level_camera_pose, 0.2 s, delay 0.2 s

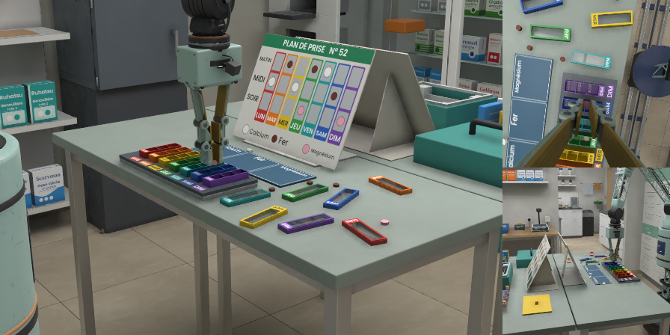R -92 467 1593, 0 100 2, -79 1 -61, 16. Base. Camera 546, 0 30 95, 100 1 0
R477617648500600502421501439016 B500500500

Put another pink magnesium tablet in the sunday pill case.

R480621640500600500421500439015
